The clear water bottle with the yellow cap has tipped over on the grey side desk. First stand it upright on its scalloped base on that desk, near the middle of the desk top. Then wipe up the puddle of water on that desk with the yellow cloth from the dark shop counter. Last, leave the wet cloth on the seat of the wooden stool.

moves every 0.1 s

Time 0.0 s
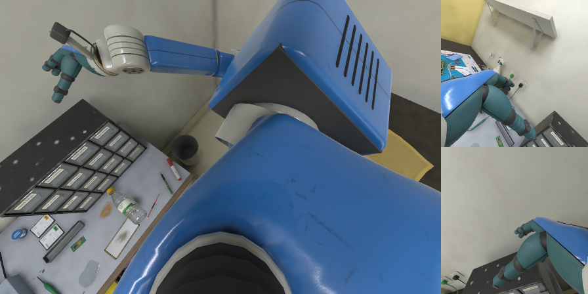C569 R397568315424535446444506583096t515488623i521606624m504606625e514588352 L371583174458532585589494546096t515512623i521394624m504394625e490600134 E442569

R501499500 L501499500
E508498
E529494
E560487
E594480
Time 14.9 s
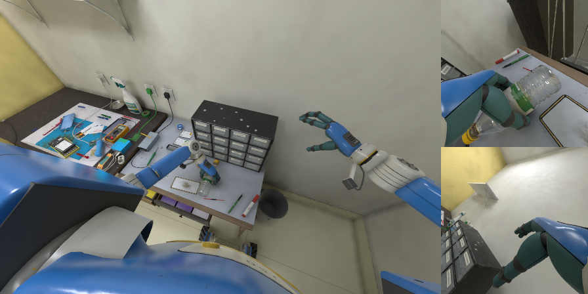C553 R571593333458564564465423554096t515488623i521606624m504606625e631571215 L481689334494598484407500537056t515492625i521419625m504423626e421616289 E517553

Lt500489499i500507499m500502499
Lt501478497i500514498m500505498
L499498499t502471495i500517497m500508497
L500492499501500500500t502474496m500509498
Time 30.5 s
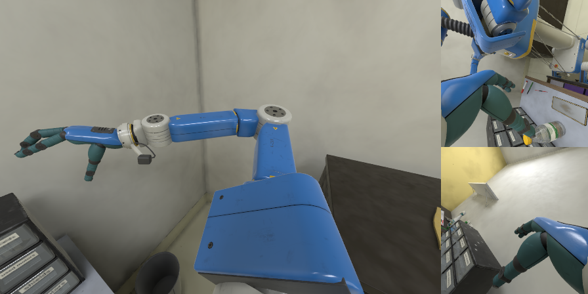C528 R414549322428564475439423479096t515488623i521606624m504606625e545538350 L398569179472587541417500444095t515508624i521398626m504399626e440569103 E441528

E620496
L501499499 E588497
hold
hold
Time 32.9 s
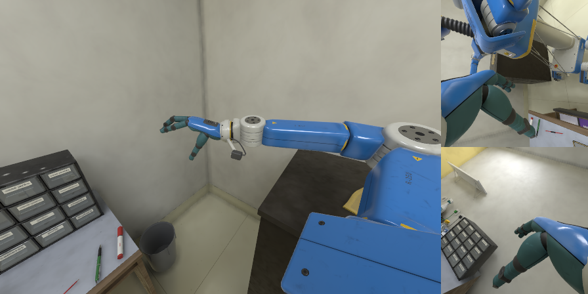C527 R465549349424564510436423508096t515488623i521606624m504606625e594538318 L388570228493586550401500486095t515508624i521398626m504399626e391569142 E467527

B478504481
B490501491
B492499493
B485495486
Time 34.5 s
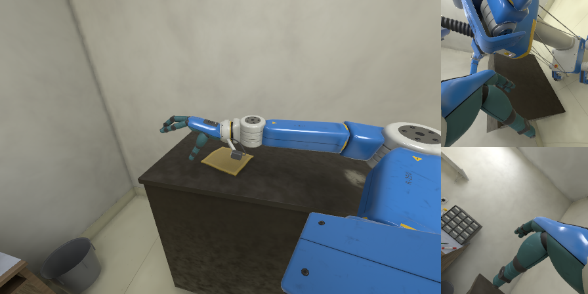C527 R465549349424564509437423508096t515488623i521606624m504606625e596538315 L388569228493587549401499486095t515508624i521398626m504399626e391569141 E467527

B480495482
hold
hold
hold
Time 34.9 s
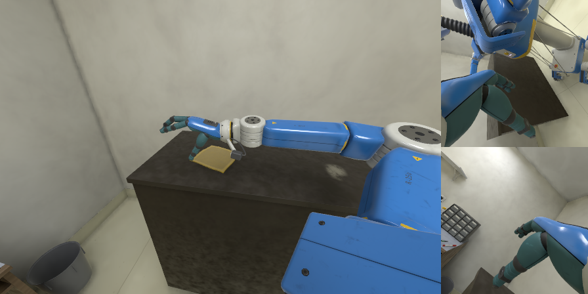C527 R465549349424564509436423508096t515488623i521606624m504606625e594538317 L388570228493587550401500486095t515508624i521398626m504399626e391569141 E467527

hold
hold
hold
hold
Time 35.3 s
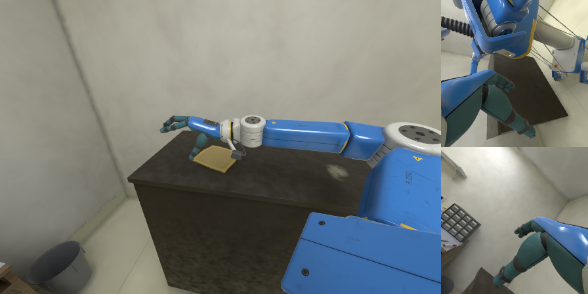C527 R465549349424564509436423508096t515488623i521606624m504606625e595538317 L388570228493587550401500486095t515508624i521398626m504399626e392569141 E468527

hold
hold
hold
Ri500499500m500499500
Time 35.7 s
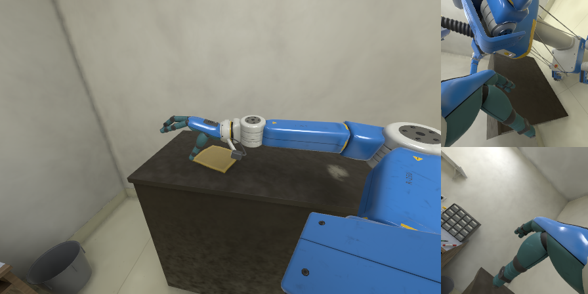C527 R465549349424564509436423508096t515488623i521606624m504606625e595538317 L388570228493587550401500486095t515508624i521398626m504399626e392569141 E468527

R503500503502499498500
R505503508504499496500i500498501
R508506515507498492500t500505501i500496501m500498500
R511509520510497489500t500504501i500497501m500496500
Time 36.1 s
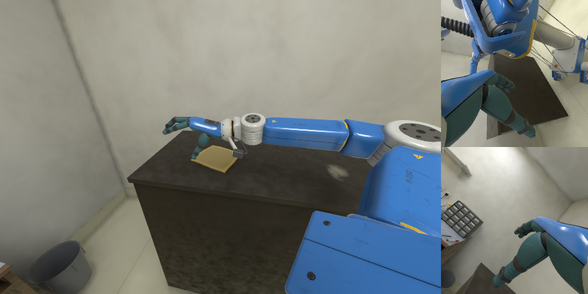C527 R466550351426567511433426504096t515488623i521604625m504606625e594536317 L388570228493587550401500486095t515508624i521398626m504399626e392569141 E468527

R513510524512496487500t500510503i500493502m500495501
R514512525512496486500t500502500i500498500m500496500
R514512526513496485500t500505501i500497500m500499500
R514512526513496485500t500500499m500497499
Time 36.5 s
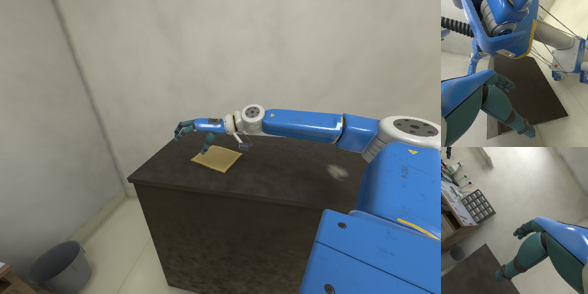C527 R472556361439577519421440489089t515496625i521598626m504600626e592535319 L388570228493587550401500486095t515508624i521398626m504399626e392569141 E468527

R514512525513496486500t500508501i500496501m500497500
R514513525512496486500t500501500i500498500m500496500
R514512525513496486500t500505500i500496500
R513512525513496486500t500513501i500492500m500495500
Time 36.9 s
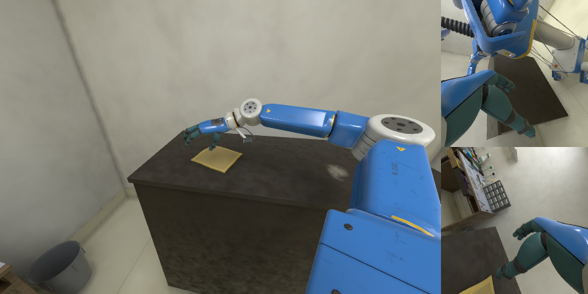C527 R478562374455584532411463473081t515500625i521594626m504597625e589535322 L388570228493587550401500486095t515508624i521398626m504399626e392569141 E468527

R513512525513496486500t499500500i500501500m500499500
R513513525512496486500t500510500i500495500m500494500
R514514526512496487500t500495499i500502499m500498500
R515516527511497488500t500503500i500497500m500497500
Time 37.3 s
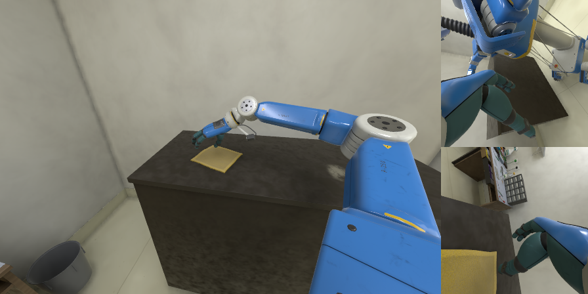C527 R483567383468584543408483464069t515507626i521590626m504593625e585535325 L388570228493587550401500486095t515508624i521398626m504399626e392569141 E468527

R517519529508498491500t500494499i500503499
R517520530504499495500i500501500m499500500
R514517525m500501500
R509511517
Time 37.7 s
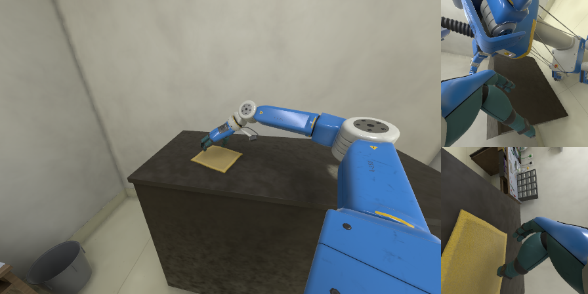C527 R490576397475583550408496460074t515503625i521592626m504592625e582538328 L388570228493587550401500486095t515508624i521398626m504399626e392569141 E468527

R505505508
hold
hold
hold
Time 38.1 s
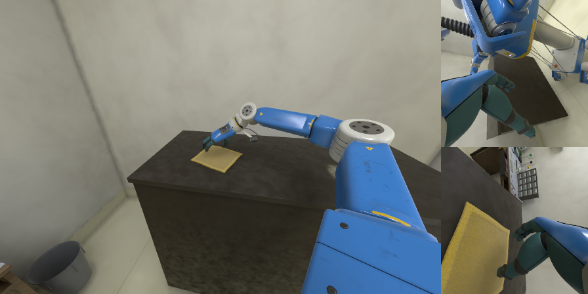C527 R491578399475583550408496461075t515502625i521592626m504592625e581539329 L388570228493587550401500486095t515508624i521398626m504399626e392569141 E468527

hold
R502504502t500502500m500499500
R504511505t500507500i500497500m500498500
R506520509t500501500i500500499m500499500
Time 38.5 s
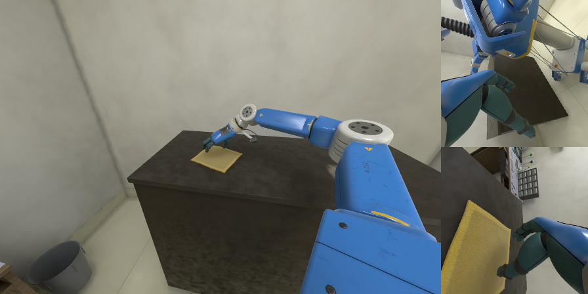C527 R492580400475583550408496461072t515504625i521591626m504591625e581540329 L388570228493587550401500486095t515508624i521398626m504399626e392569141 E468527

R506524510t500506500i500496500m500497500
R505524508t500498500i500499500m500498500
R502519504m500499500
R501512501
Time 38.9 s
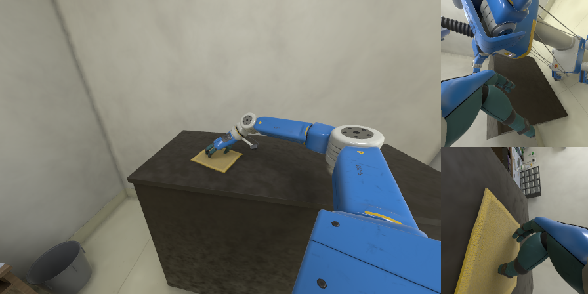C527 R493590403475583550408496461068t515506625i521589626m504589625e580544330 L388570227493587550401500486095t515508624i521398626m504399626e392569141 E468527

R501507499
hold
hold
R501504500500500499500t502499500
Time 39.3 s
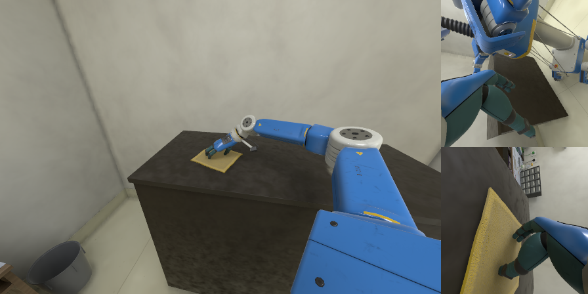C527 R493591404475583550408496461069t513505625i520589625m504589625e580544331 L388570228493586550401500486095t515508624i521398626m504399626e392569141 E468527

Rt502504500i501496500m500495500
hold
Ri501496500m500495500
Rt502504500i501495500m500495500
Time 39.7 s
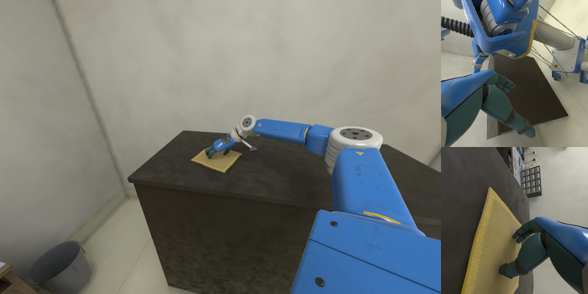C527 R493591404475582551408496461064t514507624i520588625m504585625e580544331 L388570228493587550401500486095t515508624i521398626m504399626e392569141 E468527

Rt502504500i501495500m500495500
Rt502505500i501495500m500495500
Rt502505500i501495500m500495500
Rt501505500i501494500m500495500
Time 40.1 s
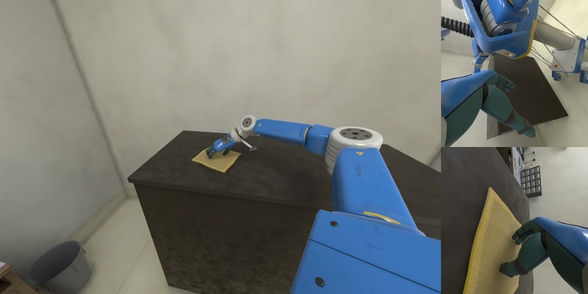C527 R493591404475582551408496461058t514510624i520585625m504580625e580544331 L388570228493587550401500486095t515508624i521398626m504399626e392569141 E468527

Rt501505500m500495500
Rt501505500i501495500m500495500
Rt502505500i501495500m500495500
Ri501495500m500495500
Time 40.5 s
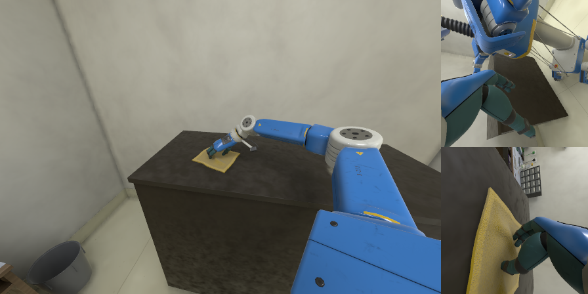C527 R493591404475582551408496461048t514515624i520582625m504573625e580544331 L388570228493586550401500486095t515508624i521398626m504399626e392569141 E468527

Rt502499500m500495500
Ri501495501m500495500
Rm500495500
Ri501500500m500495500
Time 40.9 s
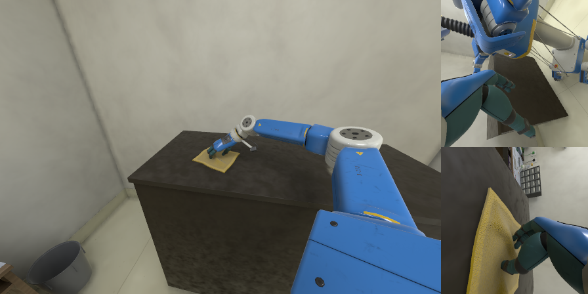C527 R493591404475582551408496461044t514515624i520580625m504567625e580544331 L388570228493586550401500486095t515508624i521398626m504399626e392569141 E468527

Rm500495500
Rm500495500
Rm500494499
Rm500494500
